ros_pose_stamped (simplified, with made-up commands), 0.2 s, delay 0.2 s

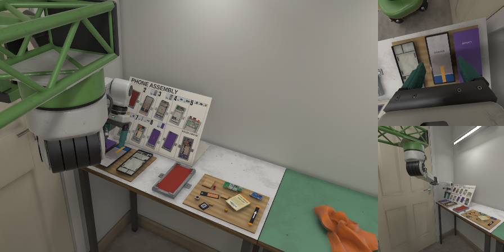R 872 226 881, -35 7 -93, 21 98 0, 80. Base. Camera -99 -337 1597, 84 21 -50, 27 -96 6
pose: {position: {x: 0.8717, y: 0.2257, z: 0.8809}, orientation: {x: -0.103, y: -0.978, z: -0.019, w: 0.180}}
gripper: {position: 0.0800}
base: {forward: 0.0000, left: 0.0000, turn_left: 0.000}

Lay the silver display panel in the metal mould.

pose: {position: {x: 0.8588, y: 0.2244, z: 0.8503}, orientation: {x: -0.103, y: -0.978, z: -0.019, w: 0.180}}
